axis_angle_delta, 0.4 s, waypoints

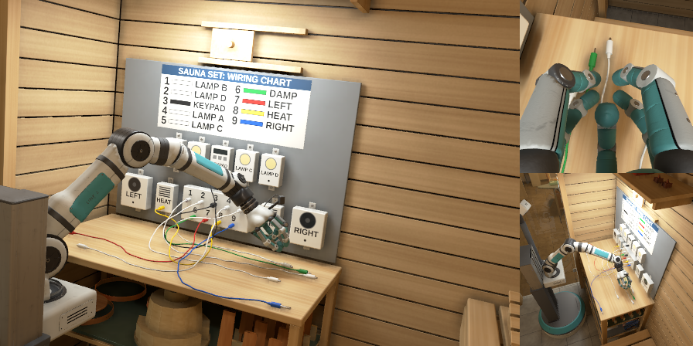R 669 -431 93, 14 -70 -70, -68 45 -58, 25, tips 0 -24 147, 24 -8 147, 10 13 147, 13 -17 93, -16 -6 146. Base. Camera -893 -927 609, 92 35 -17, 37 -92 11

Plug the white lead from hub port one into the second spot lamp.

position: 0.8 -4.2 -3.6; rotation: 0.64 0.20 -0.74 4.7; gripper: 2.5; thumb: 0.0 -0.1 0.1; index: 0.0 0.0 0.0; middle: 0.0 0.0 0.0; ring: 0.0 0.0 0.0; little: 0.0 0.0 0.0
base: 0.0 0.0 0.0
